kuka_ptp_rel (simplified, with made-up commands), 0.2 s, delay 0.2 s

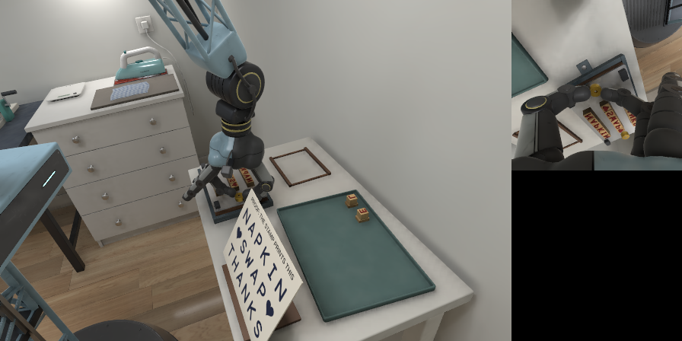R joints 2 36 24 122 -18 32 -128, 540 177 41, -12 4 -99, -95 30 13, 15, tips 0 -22 158, 30 115 166, 0 16 159, -30 113 167. Torso joints 486. Base. Camera 583 -400 502, 1 82 -57, 99 -9 -12

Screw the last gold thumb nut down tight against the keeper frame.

PTP_REL {A1 3.10, A2 0.66, A3 0.35, A4 -0.09, A5 9.95, A6 -0.66, A7 9.17}
GRIP(0.2)
SET_thumb({thumb_x 0.0, thumb_y 1.2, thumb_z 0.1})
SET_index({index_x 0.0, index_y -3.3, index_z 2.9})
SET_middle({middle_x 0.0, middle_y -1.9, middle_z 0.2})
SET_ring({ring_x 0.0, ring_y -1.6, ring_z 2.2})
